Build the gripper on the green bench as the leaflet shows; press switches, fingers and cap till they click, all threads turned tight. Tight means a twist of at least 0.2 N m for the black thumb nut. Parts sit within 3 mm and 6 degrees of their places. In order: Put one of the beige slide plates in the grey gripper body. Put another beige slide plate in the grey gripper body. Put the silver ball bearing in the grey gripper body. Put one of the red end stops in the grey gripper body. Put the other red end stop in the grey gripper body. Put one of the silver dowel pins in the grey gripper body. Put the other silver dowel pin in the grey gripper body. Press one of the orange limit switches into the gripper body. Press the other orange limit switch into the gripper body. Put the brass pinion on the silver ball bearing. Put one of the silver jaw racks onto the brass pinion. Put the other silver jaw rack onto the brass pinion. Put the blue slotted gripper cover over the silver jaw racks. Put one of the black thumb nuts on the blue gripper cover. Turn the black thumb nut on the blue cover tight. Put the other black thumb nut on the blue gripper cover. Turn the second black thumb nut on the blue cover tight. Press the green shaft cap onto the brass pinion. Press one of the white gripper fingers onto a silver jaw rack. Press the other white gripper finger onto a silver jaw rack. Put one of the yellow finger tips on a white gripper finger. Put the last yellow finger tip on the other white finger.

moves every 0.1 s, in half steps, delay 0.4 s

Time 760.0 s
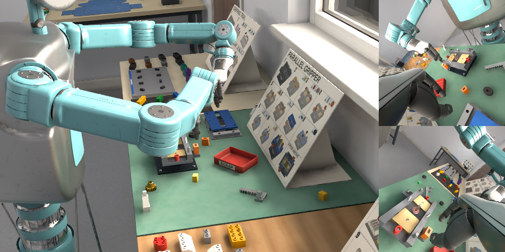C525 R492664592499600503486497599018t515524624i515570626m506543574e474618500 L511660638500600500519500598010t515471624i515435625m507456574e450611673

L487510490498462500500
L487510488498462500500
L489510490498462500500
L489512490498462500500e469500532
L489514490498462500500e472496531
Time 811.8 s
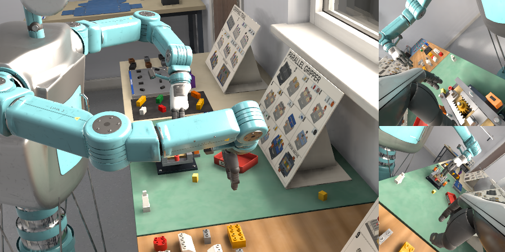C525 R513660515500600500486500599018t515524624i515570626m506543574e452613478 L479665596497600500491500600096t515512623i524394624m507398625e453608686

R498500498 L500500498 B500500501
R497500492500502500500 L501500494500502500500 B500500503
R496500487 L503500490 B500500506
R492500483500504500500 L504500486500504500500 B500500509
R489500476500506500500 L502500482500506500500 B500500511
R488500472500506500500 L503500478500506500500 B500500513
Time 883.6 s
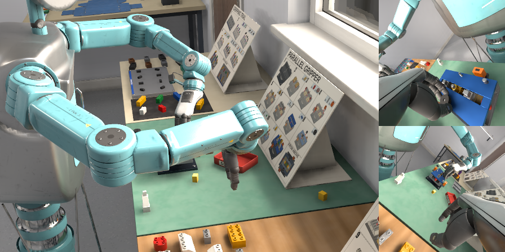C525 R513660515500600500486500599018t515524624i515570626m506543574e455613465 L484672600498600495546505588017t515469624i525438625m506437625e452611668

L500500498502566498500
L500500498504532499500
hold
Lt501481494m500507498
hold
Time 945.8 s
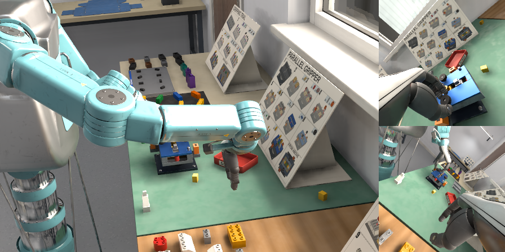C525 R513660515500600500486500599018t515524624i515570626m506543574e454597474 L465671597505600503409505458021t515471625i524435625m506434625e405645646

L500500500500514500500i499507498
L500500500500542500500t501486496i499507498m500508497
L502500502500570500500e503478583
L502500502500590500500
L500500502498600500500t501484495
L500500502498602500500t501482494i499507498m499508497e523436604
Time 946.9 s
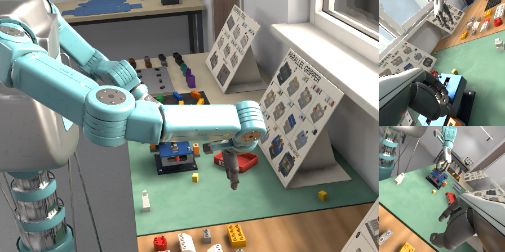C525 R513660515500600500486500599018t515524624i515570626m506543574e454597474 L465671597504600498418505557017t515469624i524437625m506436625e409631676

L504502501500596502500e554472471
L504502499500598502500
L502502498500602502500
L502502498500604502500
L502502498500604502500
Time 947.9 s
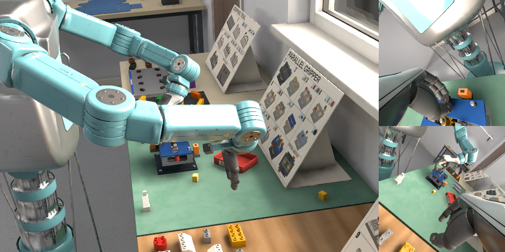C525 R513660515500600500486500599018t515524624i515570626m506543574e454597474 L466671597496600496577506564017t517469624i524436625m507436625e439612659

L498502498504542501500
hold
Lt499482494
hold
Lt499487496i499506498m500506498
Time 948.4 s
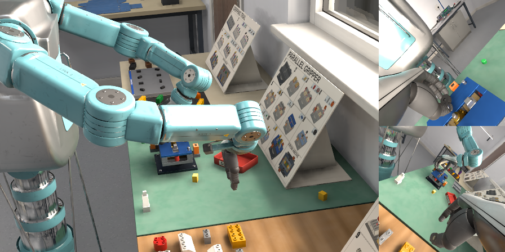C525 R513660515500600500486500599018t515524624i515570626m506543574e454597474 L466671597494600500600506498017t517469624i524436625m507436625e446607639

Lt500496499i500502499m500502499
Lt500501500i500499500m500499500
L500502500t500501500i500498500m500499500
Lt500501500i500498500m500498500
Lt500502500i500497500m500497500
Lt500504500i500496500m500496500
Li500498500
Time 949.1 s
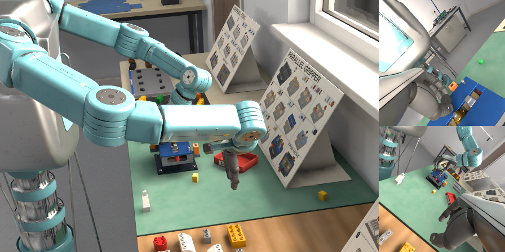C525 R513660515500600500486500599018t515524624i515570626m506543574e454597474 L466671597494600500600506498021t517471624i525435625m507435625e446607639

Lt499503500
Li499500500
L500498500500494500500
L500496500500468500500t499502500
L500494502498440498500t499501500
L499494504498416498500e479514586
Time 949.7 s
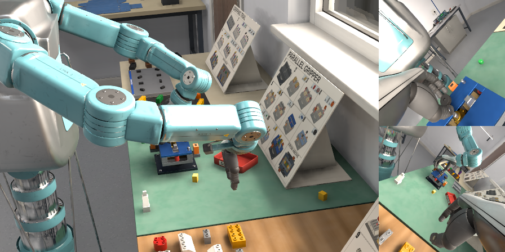C525 R513660515500600500486500599018t515524624i515570626m506543574e454597474 L466672597494600500600506498028t517474624i525431625m507431625e446607639

L499496504500402500500
L498498502500396502500
L498500502498396500500e446522600
L498500502498396500500
L498500500498396500500
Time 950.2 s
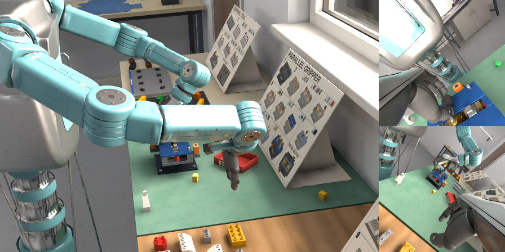C525 R513660515500600500486500599018t515524624i515570626m506543574e454597474 L466670597496600498589504545030t516476624i524431625m507431625e441610655

L496500499498396500500
L496498497496398499500e430530553
L496498497496400499500e424554526
L496500497498400498500
L498500500500398498500
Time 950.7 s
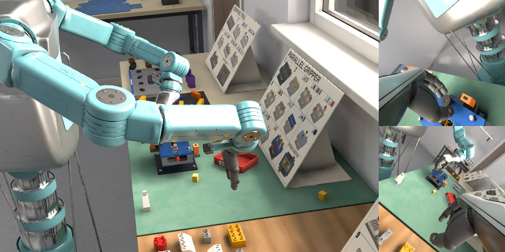C525 R513660515500600500486500599018t515524624i515570626m506543574e454597474 L466670597499600497514504599030t515476624i524431625m507431625e426614678

L500498498500396498500
L500498498500396498500
L501500496500396498500
L500502498500394498500
L500504498502396498500
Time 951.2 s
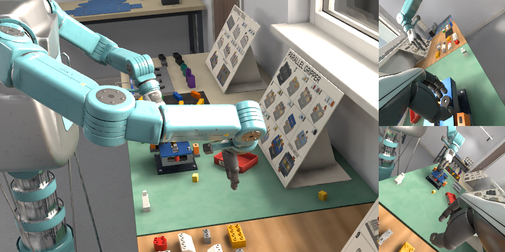C525 R513660515500600500486500599018t515524624i515570626m506543574e454597474 L465670597503600497429504571030t515476624i524431625m507431625e409630677

L498506498502408500500e502532397
L499506496502426500500
L500504498504456501500
L498502500504484501500
L498502500
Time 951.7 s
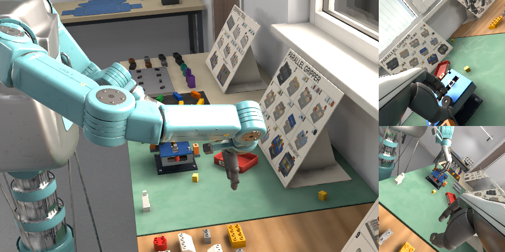C525 R513660515500600500486500599018t515524624i515570626m506543574e454597474 L465671597505600500401505484030t515476624i524431625m507431625e403645652

L498502500500500500500
hold
Lt500497500i500502500m500503500
Lt500495500i500504500m500505500
hold
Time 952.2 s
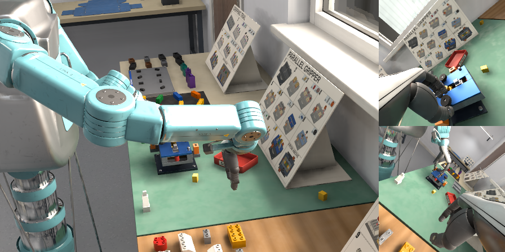C525 R513660515500600500486500599018t515524624i515570626m506543574e454597474 L465671597505600502409505458030t515476624i524431625m507431625e404646645

Lt500496500i500504500m500505500
Lt500496500i500504500m499500500
Lt499500500i500499500m500501499
L500500498t500493498i499502499m500504498
Lt501488496i499505498m500508497
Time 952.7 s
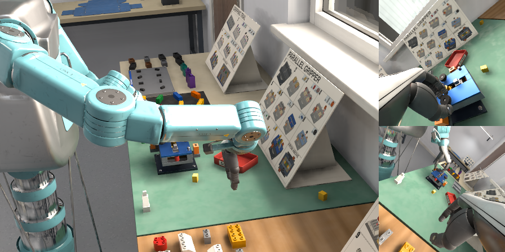C525 R513660515500600500486500599018t515524624i515570626m506543574e454597474 L465671597505600502409505458021t516471624i524435625m507435626e404646645

L500500500500506500500t501488496i499506498
L500500500500530500500t501488497i499506499
L500500500500558500500e505484571
L500500502500582500500
L502500502500598500500
L500500502500604500500t501486495i500506498m500508497
L500500502500604502500t501484495i499507498e530430597
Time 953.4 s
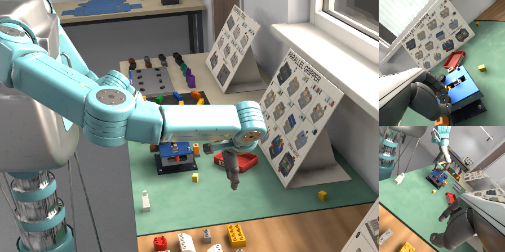C525 R513660515500600500486500599018t515524624i515570626m506543574e454597474 L465672597505600502404505472019t516469624i523436625m506435625e404644653

L500502500500604502500t501482494i499508498m499509497
L500502500498602502500
L502502502498598502500
L504502503498596502500
L504502501500596502500
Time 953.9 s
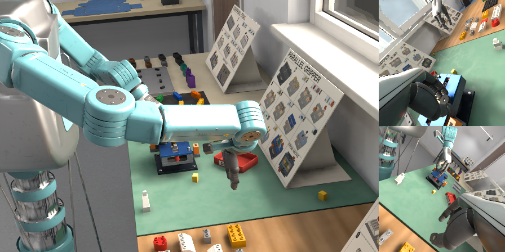C525 R513660515500600500486500599018t515524624i515570626m506543574e454597474 L465672597504600499419504558018t516469624i523436625m507435625e410629678

L504502501500596502500
L504502499500600502500
L502502498500604500500
L502502498500606500500
L503502496502604500500
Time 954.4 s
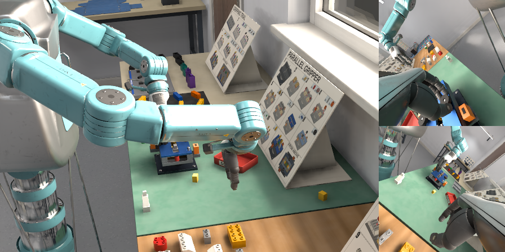C525 R513660515500600500486500599018t515524624i515570626m506543574e454597474 L466672597500600496495504600018t516469624i524437625m506436625e426615678

L503502496502604500500
L501502496502604500500t499483494i499508497
L501502496504596501500
L501502496504584501500
L500500498502556500500
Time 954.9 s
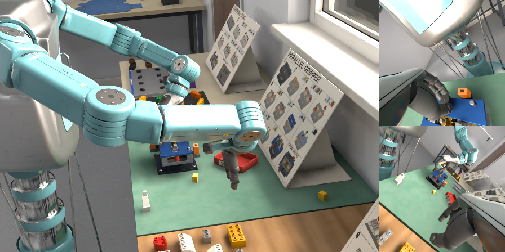C525 R513660515500600500486500599018t515524624i515570626m506543574e454597474 L466672597497600496578505562017t517469624i524436625m506437625e441611656

L498500498502524500500
hold
Lt498484495
Lt498485495m500508497
Lt499493498i499504499m500503499
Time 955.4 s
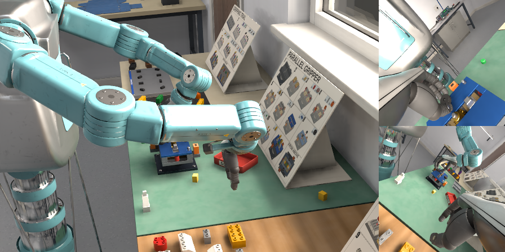C525 R513660515500600500486500599018t515524624i515570626m506543574e454597474 L466672597495600499600505498017t517468624i524436625m506436625e445607639

Lt501500500i500499500m500499500
Lt501501500
Lt500501500i500498500m500498500
Lt500502500i500498500m500498500
Lt500502500i500497500m500497500
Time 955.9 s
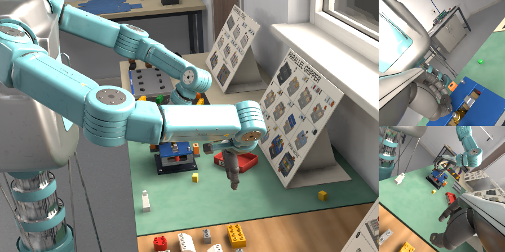C525 R513660515500600500486500599018t515524624i515570626m506543574e454597474 L466672597495600500600505497019t516470624i524436625m506435625e445607639

Lt500502500
Li500499500
Lt499502500m500499500
Lt499502500
L502498502500478500500i500499500e500498518
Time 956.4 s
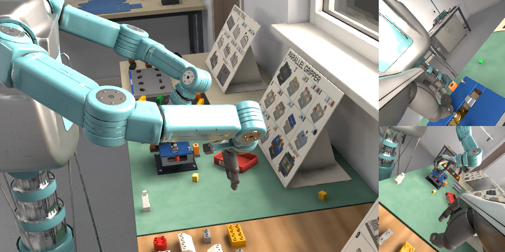C525 R513660515500600500486500599018t515524624i515570626m506543574e454597474 L466672597495600500600505497026t517473624i524432625m506432625e445608639

L502496502500450500500m501499500
L500494502500424500500t499501500
L498496502500406500500e472520593
L500496502498398500500
L498498502498396500500
L498500502498396500500
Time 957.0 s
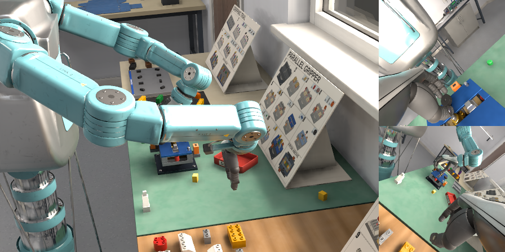C525 R513660515500600500486500599018t515524624i515570626m506543574e454597474 L466671597495600499595505530029t516475624i524431625m506431625e444609647

L498500502498396500500e440512591
L498500502498396500500
L496500499498396500500e434520560
L496498497498398500500e421550532
L496498497498400498500e424562510
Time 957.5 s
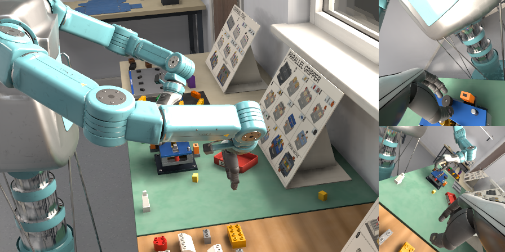C525 R513660515500600500486500599018t515524624i515570626m506543574e454597474 L466670597498600496531504595029t515475624i524431625m507430625e430614673

L498500500500400498500
L500500500500398498500
L502498498500396498500
L501498496500394498500
L501500496500394498500
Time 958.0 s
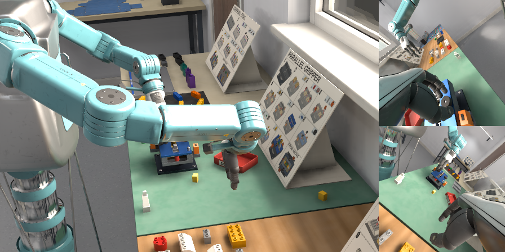C525 R513660515500600500486500599018t515524624i515570626m506543574e454597474 L465671597502600496442504582030t515475624i524431625m507430625e413625680

L500502498502396498500
L500504500502404498500e492540392
L500506498502416498500e504522408
L500506498502442498500
L498502498502474500500
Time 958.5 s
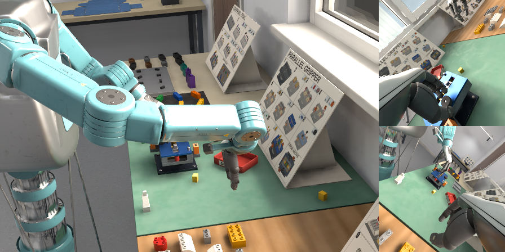C525 R513660515500600500486500599018t515524624i515570626m506543574e454597474 L465671597504600499400504500030t515475624i524431625m507430625e403643659

hold
L500500500
L500500500502500500500m500501500
Lt500496500i500504500m500505500
hold
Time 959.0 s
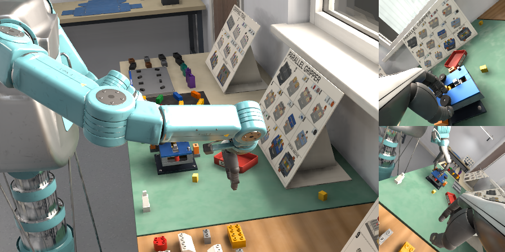C525 R513660515500600500486500599018t515524624i515570626m506543574e454597474 L465672597505600501409505458030t515475624i524431625m507430625e403646645

Li500504500m500505500
Lt500497500i500504500m500500499
Lt500497500i500504500m500500499
Lt500501500i499500500m500501499
Lt500494499i499503499m499506499
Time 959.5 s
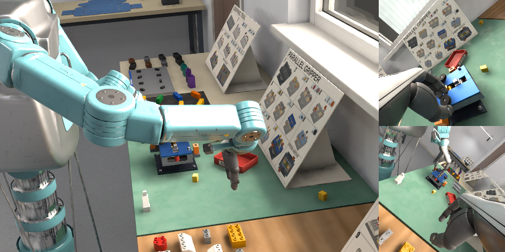C525 R513660515500600500486500599018t515524624i515570626m506543574e454597474 L465672597504600502409505458022t515472624i524435625m507434626e403646645

Lt501489497i499505498m499508498
L500502500500518500500t501491497m500506498
L500502500500548500500t501490497m500507498
L500500502500574500500t500489497i499505499e504476591
L500500502500592500500t500488497i499505499m500507498
L500502502500602500500t500486496i499506499m500508497
L500502502498604500500t500484495i499507498m500509496
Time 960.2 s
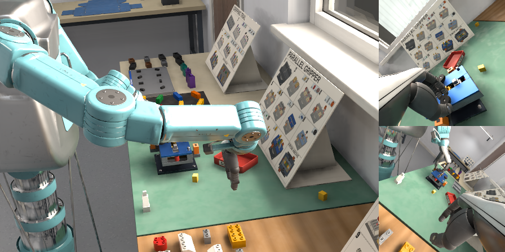C525 R513660515500600500486500599018t515524624i515570626m506543574e454597474 L465672597505600502404505474019t516470624i524437625m506435625e403645650

L500502502498604502500t500483495
L500502502500604502500
L502502502500600502500
L504502503498596502500
L504504503500596502500
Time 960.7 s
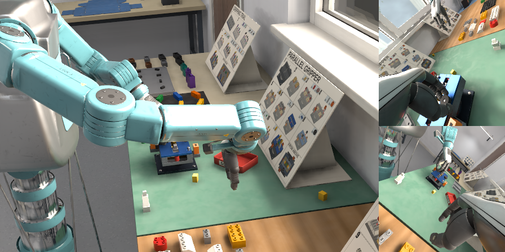C525 R513660515500600500486500599018t515524624i515570626m506543574e454597474 L465672597504600498420505560018t516470624i524438625m507436625e408631676

L504502501500596502500
L504502501500600502500
L504502499500602502500
L504502499500604500500
L504502497500606500500t498484495
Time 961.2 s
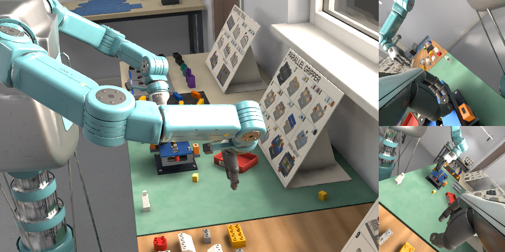C525 R513660515500600500486500599018t515524624i515570626m506543574e454597474 L465672597500600496497504600017t517469624i524437625m507436625e424616679

L503502496502606500500
L503502496502604500500
L503502496502600500500
L501502496502588500500
L501502496502568500500
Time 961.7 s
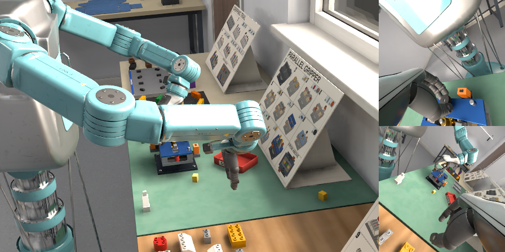C525 R513660515500600500486500599018t515524624i515570626m506543574e454597474 L466672597496600496579505560018t517469624i524437625m507436625e439612658

L501502496502536500500
hold
hold
Lt497486495i499506498m499508497
Lt499494498i499502499m500503499
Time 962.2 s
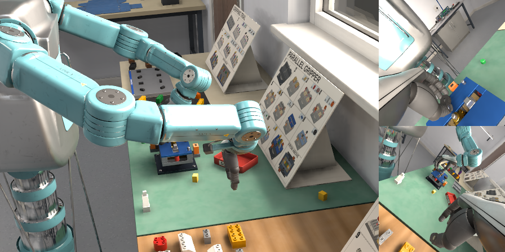C525 R513660515500600500486500599018t515524624i515570626m506543574e454597474 L466672597495600499600505498018t517469624i524437625m507436625e445608639

Lt500501500i500499500m501500500
Lt500501500i500499500m500499500
Lt500502500i500499500m500498500
Lt500502500i500498500m500498500
Lt500503500i500497500m500497500
L500500500m500498500
hold
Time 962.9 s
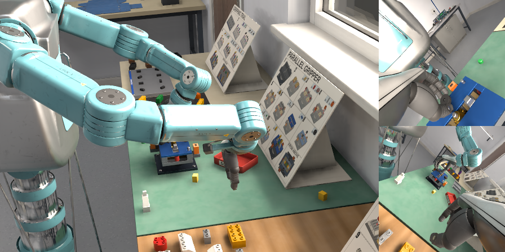C525 R513660515500600500486500599018t515524624i515570626m506543574e454597474 L466672597495600500600505498021t517471624i524435625m507434625e445608639

L500498502500476500500t499501500e501498520
L500494502500446500500
L500494502500420500500t499501500
L498496502500406500500i499499500m500499500
L500496502498398500500e458522601
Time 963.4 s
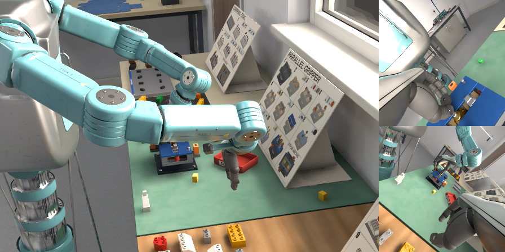C525 R513660515500600500486500599018t515524624i515570626m506543574e454597474 L466672597495600500600505499027t517474624i524432625m507432625e445608640

L500498502498396500500
L498498502498396500500t499501500
L498500502498396500500
L498500500498396500500
L496500499498398500500e436520558
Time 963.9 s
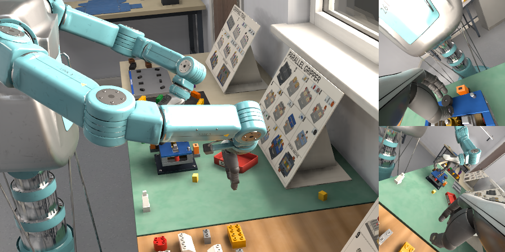C525 R513660515500600500486500599018t515524624i515570626m506543574e454597474 L466671597497600497570504571029t516475624i524431625m507431625e436613664

L496500497498400500500e427546533
L498502498498400498500e425564506
L500504498498408498500
L500506498498420498500
L502506500500446498500
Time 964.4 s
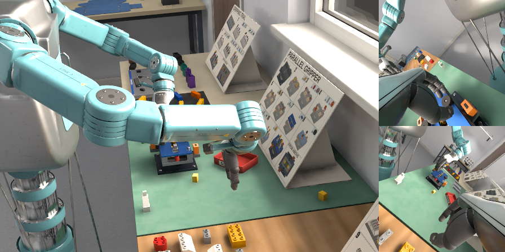C525 R513660515500600500486500599018t515524624i515570626m506543574e454597474 L465671597500600496483504598029t515475624i523431625m507431625e419620680

L502502500500476498500
hold
hold
L500502500502500500500m500501500
Lt500497500i500504500m500505500
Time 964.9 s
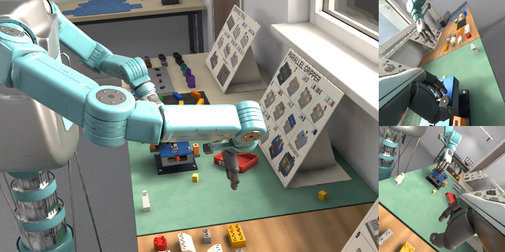C525 R513660515500600500486500599018t515524624i515570626m506543574e454597474 L466672597504600496425505566030t515475624i523431625m507431625e408631677

hold
Lm500505500
Lt500497500i500504500m500505500
Lm500505500
Lt500502500i500504500m499500500
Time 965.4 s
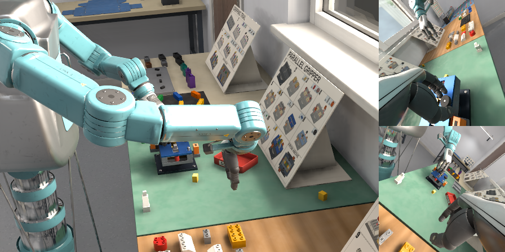C525 R513660515500600500486500599018t515524624i515570626m506543574e454597474 L466672597504600497425505565026t515474624i523433625m507433625e408631676

Li500504500
Lt500498500i501500500m500503499
Lt501486497i499505498m500508497
Lt502479495i498508497m500511496
Lt502479493i498509496m499511495
Lt502479493i499509497m499512495
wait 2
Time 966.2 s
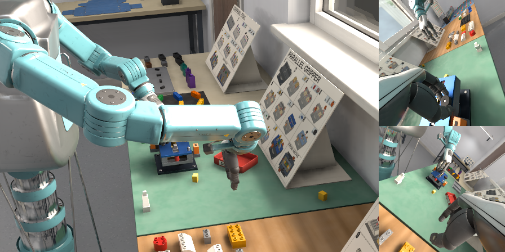C525 R513660515500600500486500599018t515524624i515570626m506543574e454597474 L466672597504600497425505566018t515472624i524438625m506438625e408631676

L500500500500522500500
L500500500500556500500
L500502500500582502500
L500502500500594502500t500480493i498510497
L500502500500600502500t500477492i498511496m500512495
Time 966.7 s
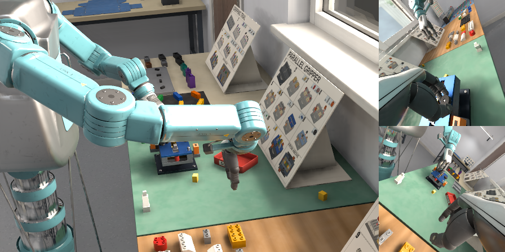C525 R513660515500600500486500599018t515524624i515570626m506543574e454597474 L466672597504600497426505567017t516470624i524439625m506438625e409630677

L500502500500604500500t500474490i498513495m500513494
L500502500500608500500t500472488i497515494m500515493
L500502500500612502500t498472488m500514493
L500502500500608502500t497472489
L498500500500596502500t494473489m500513494
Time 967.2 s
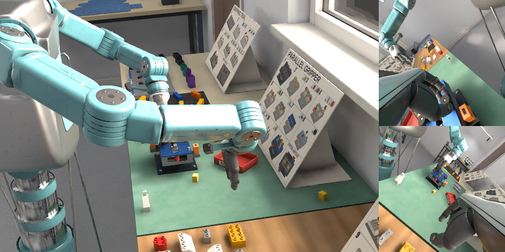C525 R513660515500600500486500599018t515524624i515570626m506543574e454597474 L466672597500600496496504600016t518470624i524438625m505439625e425617677

L498500502500570500500
L498500502500536500500
Lt489473489i499515495
hold
Lt487473489i499514495
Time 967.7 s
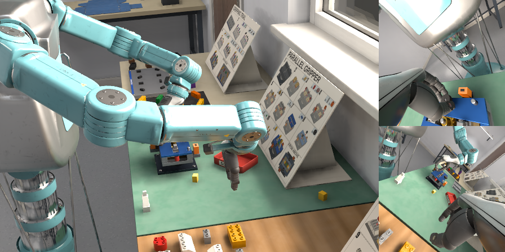C525 R513660515500600500486500599018t515524624i515570626m506543574e454597474 L466672597495600496577506564015t524469623i523437625m506441624e439613656

Lt495485495i499508497m500507497
Lt499499500i499500500m500501500
Lt500501500i499499500m500499500
Lt499502500i499498500m500499500
Lt499502500i500498500m500498500
Lt499503500i500498500m500498500
Lt495506501i500494500m500491500
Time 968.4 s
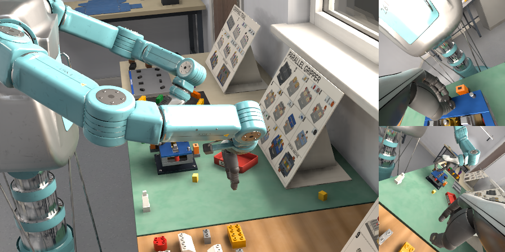C525 R513660515500600500486500599018t515524624i515570626m506543574e454597474 L466672597495600497582506557016t525470624i524437625m506440625e440613655

Lt493506501m501490500
Lt493503501
L500500500t495501500i501499500m501498500
L500494500t496500500
L500484500t497500500
